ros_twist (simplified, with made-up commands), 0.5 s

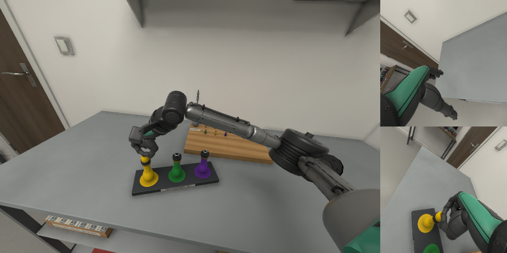R 488 -14 130, 2 2 -100, 74 68 3, 0, tips 18 40 105, 20 50 106, 7 44 63, -10 41 57, -22 41 52. L 505 329 288, 0 0 -100, -100 0 0, 96, tips 15 12 123, 21 -106 124, 4 -106 125, -13 -107 122, -28 -104 102. Base. Head -20 23. Camera 151 -32 436, 80 -32 -51, -35 -94 5

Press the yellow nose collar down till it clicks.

right_twist: {linear: {x: 0.000, y: -0.002, z: 0.045}, angular: {x: 0.00, y: 0.00, z: 0.00}}
right_gripper: {position: 0.020}
right_thumb: {thumb_x: -0.005, thumb_y: -0.069, thumb_z: 0.020}
right_index: {index_x: -0.011, index_y: 0.069, index_z: 0.021}
right_middle: {middle_x: -0.002, middle_y: -0.003, middle_z: 0.017}
right_ring: {ring_x: 0.000, ring_y: -0.002, ring_z: 0.013}
right_little: {little_x: 0.001, little_y: -0.004, little_z: 0.015}
left_twist: {linear: {x: 0.000, y: 0.000, z: 0.000}, angular: {x: 0.00, y: 0.00, z: 0.00}}
left_gripper: {position: 0.096}
left_thumb: {thumb_x: 0.000, thumb_y: 0.000, thumb_z: 0.000}
left_index: {index_x: 0.000, index_y: 0.000, index_z: 0.000}
left_middle: {middle_x: 0.000, middle_y: 0.000, middle_z: 0.000}
left_ring: {ring_x: 0.000, ring_y: 0.000, ring_z: 0.000}
left_little: {little_x: 0.000, little_y: 0.000, little_z: 0.000}
cmd_vel: {linear: {x: 0.000, y: 0.000}, angular: {z: 0.000}}
head: {pan: 0.00, tilt: 0.00}
